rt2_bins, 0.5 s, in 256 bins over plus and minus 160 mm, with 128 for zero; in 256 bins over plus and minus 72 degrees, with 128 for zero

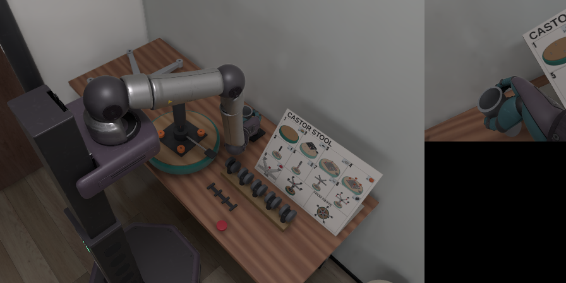R 633 31 179, 39 84 -39, 91 -42 0, 56, tips 15 10 124, 23 81 125, 6 82 125, -10 43 55, -22 42 51. Base. Camera -192 -673 1307, 43 47 -77, 74 -67 1

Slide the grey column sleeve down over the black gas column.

0 176 92 155 128 128 128 143 128 128 128 128 128 128 128 128 128 128 128 128 128 128 128 128 128 128
